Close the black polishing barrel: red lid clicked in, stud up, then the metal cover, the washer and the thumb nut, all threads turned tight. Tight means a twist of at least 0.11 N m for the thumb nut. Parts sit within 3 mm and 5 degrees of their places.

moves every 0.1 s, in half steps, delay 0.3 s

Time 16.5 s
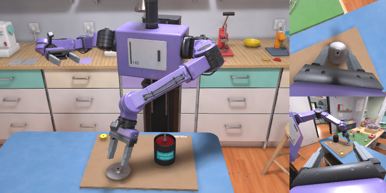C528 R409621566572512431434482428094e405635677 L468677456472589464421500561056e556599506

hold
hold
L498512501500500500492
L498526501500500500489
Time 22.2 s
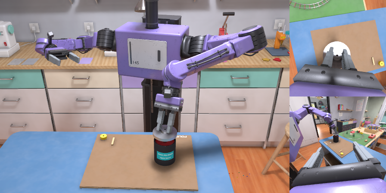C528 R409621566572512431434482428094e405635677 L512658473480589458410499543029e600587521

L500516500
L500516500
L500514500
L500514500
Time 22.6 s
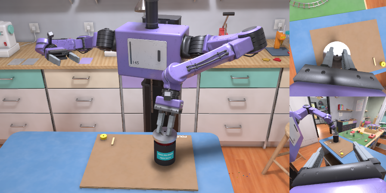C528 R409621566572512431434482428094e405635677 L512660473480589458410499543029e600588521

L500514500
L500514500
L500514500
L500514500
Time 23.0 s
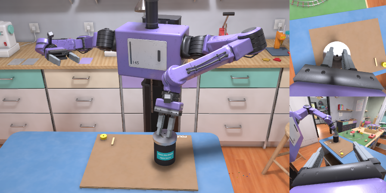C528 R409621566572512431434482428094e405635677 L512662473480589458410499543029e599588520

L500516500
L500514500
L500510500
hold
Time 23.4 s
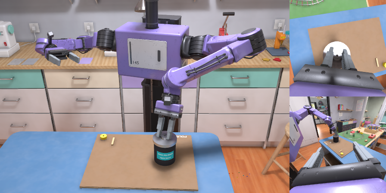C528 R409621566572512431434482428094e405635677 L512664472480589458410499543029e599589520

hold
hold
hold
L500502500500500500516
hold
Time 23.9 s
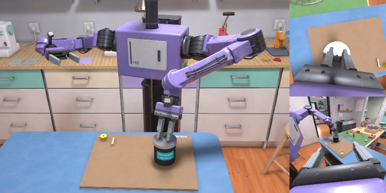C528 R409621566572512431434482428094e405635677 L512666472480588458410500543029e599589519

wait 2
L501492502
L501478502502500499500
L507464517503500497500
L518454541507500496500
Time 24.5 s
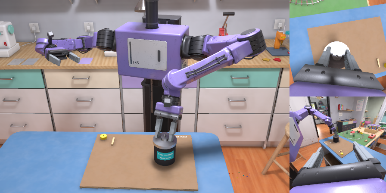C528 R409621566572512431434482428094e405635677 L512666472480588458410500543045e599589519

L530466570509500495503
L542494596511500495500
L545536599512500492500
L538580583512500492500
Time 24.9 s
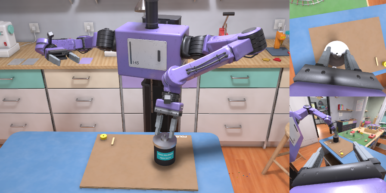C528 R409621566572512431434482427094e405635677 L513662474480589459410500543045e600588521

L527602557512500492500
L514606534
L507588517507502496500
L503564510
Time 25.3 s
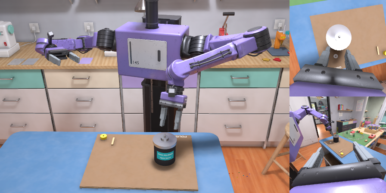C528 R409621566572512431434482427094e405635677 L519664488483592464410500543048e606589525

L502542506504502499500
L501524502
hold
L502506499
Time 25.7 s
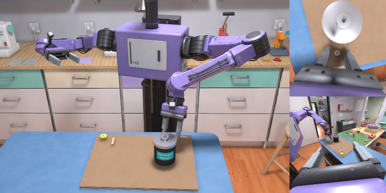C528 R409621566572512431434482428094e405635677 L520679492486594468410501544048e604593521

hold
hold
L500500500
hold
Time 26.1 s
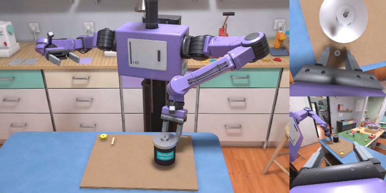C528 R409621566572512431434482428094e405635677 L521682492485594469410500544048e604594521

hold
L498512501500500500494
L496526501500500500490
L494540502
L494548502
L496544501
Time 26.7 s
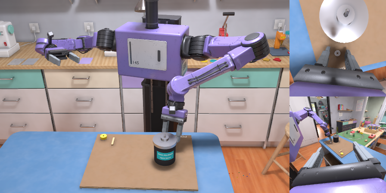C528 R409621566572512431434482428094e405635677 L520682492485594469410500544038e603594520

L498534501
L500522500
hold
L501506502
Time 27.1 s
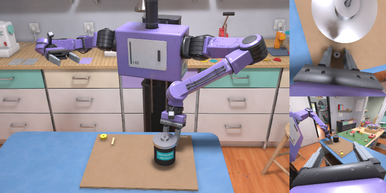C528 R409621566572512431434482428094e405635677 L520688493486594469410500544038e601596518

hold
hold
L500504500500500500480
hold
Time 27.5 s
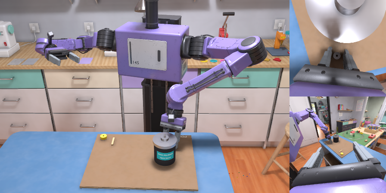C528 R409621566572512431434482428094e405635677 L520691493485594469410500544037e600597517

hold
hold
hold
hold
L505496503506500498504
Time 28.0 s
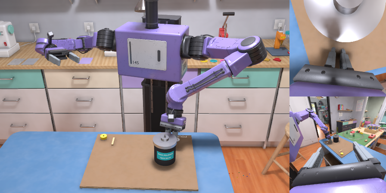C528 R409621566572512431434482428094e405635677 L519691493485594469410500544018e600597517

L509486508511500495512
L514474519518498491500
L519464532525498487510
L531468549531498485500
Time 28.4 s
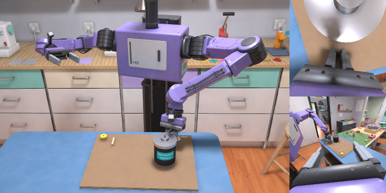C528 R409621566572512431434482428094e405635677 L520691493485594470410500544029e600597517

L540476561535498484505
L543488563535498484500
L541494555530498487500
L530498541522498490500
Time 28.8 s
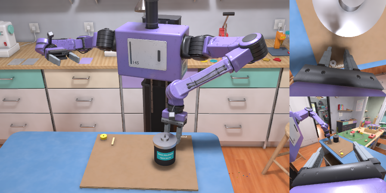C528 R409621566572512431434482427094e405635677 L523686498492598482410500543045e601594519

L521498529515498494500
L511498518509498495500
L507500510505500496503
hold
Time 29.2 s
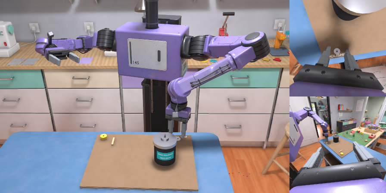C528 R409621566572512431434482427094e405635677 L529685506498600497409500542045e604593521

hold
hold
hold
hold
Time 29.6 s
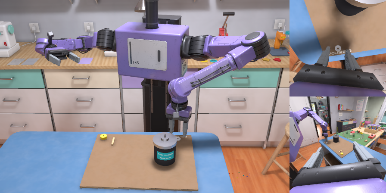C528 R409621566572512431434482428094e405635677 L530685508500600500409500542048e604593522

L500516500500500500488
L500532500
L500542500
L500540500
L500530500
L500520500
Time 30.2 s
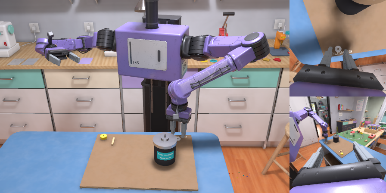C528 R409621566572512431434482428094e405635677 L530687508500600500409500542036e604594521

hold
hold
L500504500500500500497
hold
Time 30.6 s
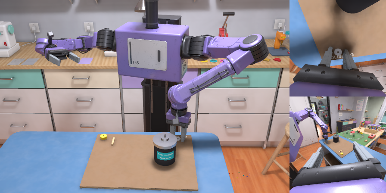C528 R409621566572512431434482428094e405635677 L530692508500600500409500542035e602595519

L500504500500500500485
hold
hold
hold
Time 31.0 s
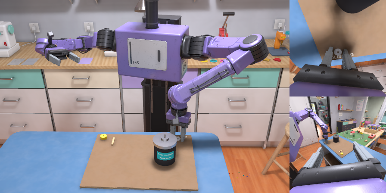C528 R409621566572512431434482428094e405635677 L530692508500600500409500542022e602596519

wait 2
L499490498
L497472497
L491444484
L485418471
L476400453
L468390438
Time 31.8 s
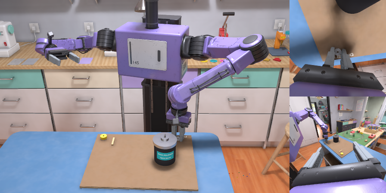C528 R409621566572512431434482428094e405635677 L530690507500600500409500542022e602595520

L460388426
L456390419
L451404408500502500500
L447426403
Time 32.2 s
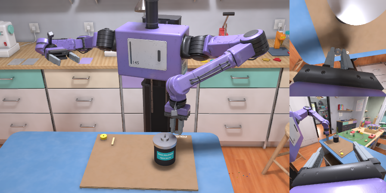C528 R409621566572512431434482428094e405635677 L526676500500600500409500542022e601588521

L448454407
L456480417
L467496437
L477502457
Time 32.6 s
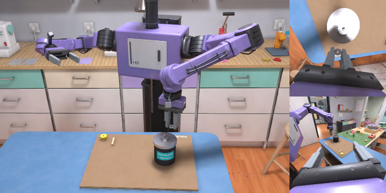C528 R409621566572512431433482428094e405635677 L519661487500600500409500542022e591583518

L486502473
L494502485
L495502491
L499502496
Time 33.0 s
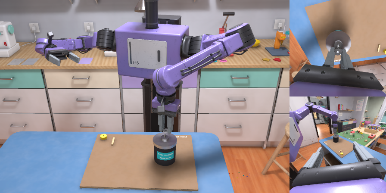C528 R409621566572512431433482428094e405635677 L514660477500600500409500543022e585583515

hold
hold
hold
hold
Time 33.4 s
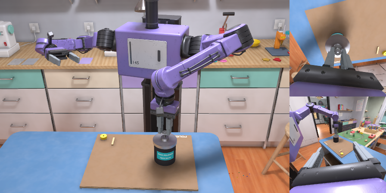C528 R409621566572512431434482428094e405635677 L513660475500600500409500543022e584583515

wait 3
L500502500
L500506500
L502510499
L502514499
L502514499
L500514500
L500514500
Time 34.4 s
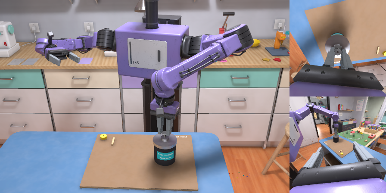C528 R409621566572512431434482428094e405635677 L513661475500600500409500543022e584584515

L500512500
L500512500
L500512500
L501512502
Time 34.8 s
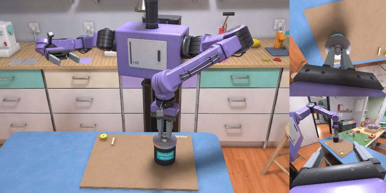C528 R409621566572512431434482428094e405635677 L513663475500600500409500542022e584585514

hold
L500500500
hold
hold
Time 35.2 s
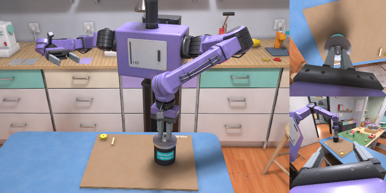C528 R409621566572512431434482428094e405635677 L513665475500600500409500542023e584585514

hold
L500500500
hold
L500500500500500500515
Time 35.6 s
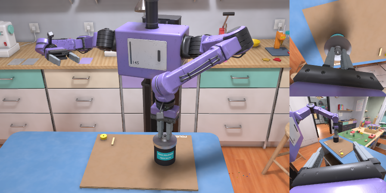C528 R409621566572512431434482428094e405635677 L513665475500600500409500543023e584585514

hold
hold
hold
hold
L499490502500502500500
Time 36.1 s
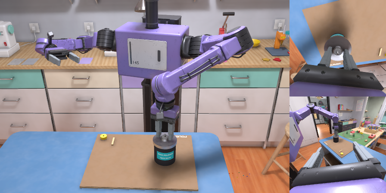C528 R409621566572512431434482428094e405635677 L513665475500600500409500543038e584585514

L497474503500506500503
L477464515500514500500
L448462529500522500500
L416478547500530500500
L391498562500532500504
L379520570502532499500
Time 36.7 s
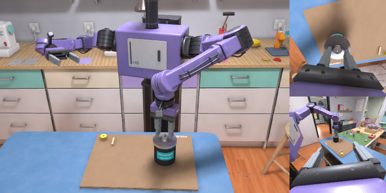C528 R409621566572512431434482427094e405635677 L513662476500600500411500545041e584584514

L371534574500530500500
L371544574501530502500
L371548574501530502505
L373550574501532502500
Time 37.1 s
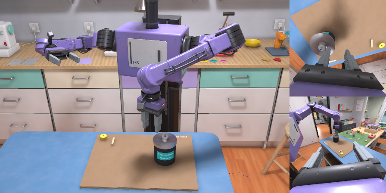C528 R409621566572512431434482428094e405635677 L499660484500600500419500558045e574582512

L373552572501532502500
L373552572501532502500
L373552572501532502503
L384548566501528502500
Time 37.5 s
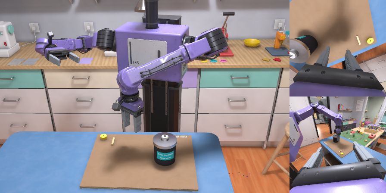C528 R409621566572512431434482428094e405635677 L479667495501600500429500570050e557585510

L398542558499526502500
L421532545499520502500
L445522532499514502500
L464514521500508500500
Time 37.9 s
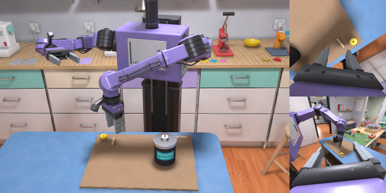C528 R409621566572512431434482428094e405635677 L458676506501600501443500582053e535593512

L478508510
L489504505500502500500
hold
hold
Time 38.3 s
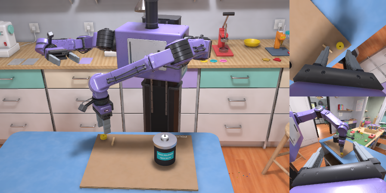C528 R409621566572512431434482428094e405635677 L449679511500600500449500586053e528596515

L500500500
hold
hold
L500506500500506500500
L500512500500514500493
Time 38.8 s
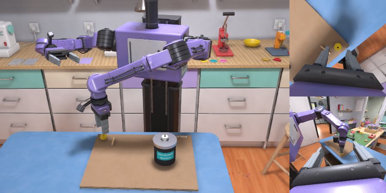C528 R409621566572512431434482428094e405635677 L448680512500600500450500587053e527597515

L501524502500524500500
L501532502500532500496
L501540502499534502500
L500542500499532502500
L500540500
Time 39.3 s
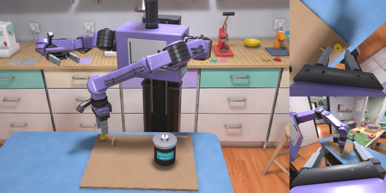C528 R409621566572512431434482428094e405635677 L448682512500600500456500590041e527597515

L500536500500512500500
L500528500
L500518500500502500500
L502510499
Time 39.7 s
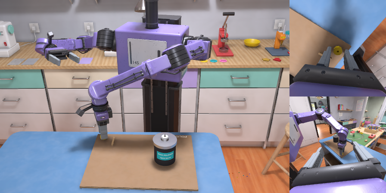C528 R409621566572512431434482428094e405635677 L448688512500600500471500596042e526601515

hold
hold
L500500500500500500460
L500500500500500500460
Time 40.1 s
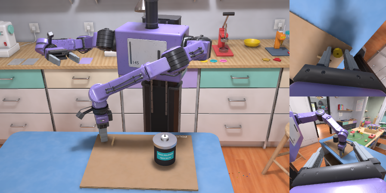C528 R409621566572512431434482428094e405635677 L448691512500600500472500596042e525603515

L500500500500500500466
hold
hold
hold
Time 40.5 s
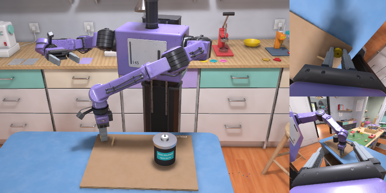C528 R409621566572512431434482428094e405635677 L448691512500600500472500596027e526603515

L504484499
L507466496500498500500
L521448488500488500500
L538438479500476500500
L557438467500462500500e560448485
L573440458500452500500
L582444452502448499500
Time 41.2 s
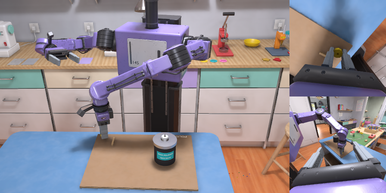C528 R409621566572512431434482427094e405635677 L451685511500600500468500595027e529599514

L586446453502446499500
L588446450501446498500
L588446452499446498500
L588446450499444498500
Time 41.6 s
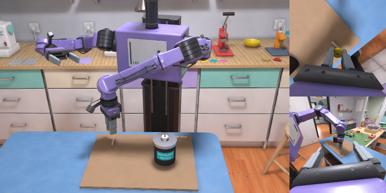C528 R409621566572512431434482427094e405635677 L462676504499600500445500583027e541592511

L586446451500444500500
L586446451500444500500
L588446450502446499500
L588446450501446498500
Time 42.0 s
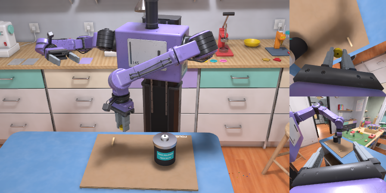C528 R409621566572512431434482427094e405635677 L475668497499600499423500564027e554586510

L588448450501446498500
L590450450499446498500
L590454450500446500500
L592462449500446500500
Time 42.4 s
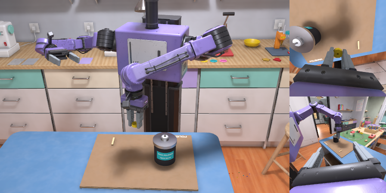C528 R409621566572512431434482427094e405635677 L487661490499600500410500543027e564583511

L590470450500446500500
L582478454499450498500
L571486459499458498500
L554492470499468498500
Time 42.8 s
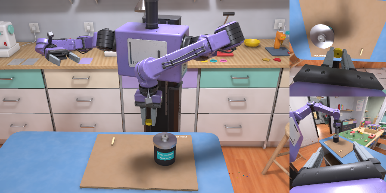C528 R409621566572512431434482427094e405635677 L500654483499600500401499516027e575581514

L538494479500478500500
L523498487
L512498492500492500500
hold
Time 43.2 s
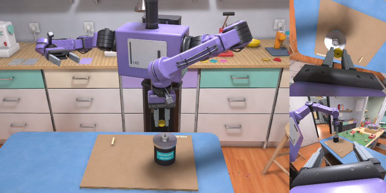C528 R409621566572512431434482427094e405635677 L512652476500600500400500492027e584581516

L501500498
hold
hold
hold
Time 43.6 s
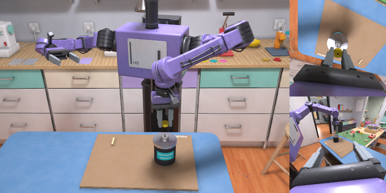C528 R409621566572512431434482428094e405635677 L513652475500600500401500489027e585581516

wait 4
L500514500
L502528501
L502542501
L502546501
L502542499
L500534500
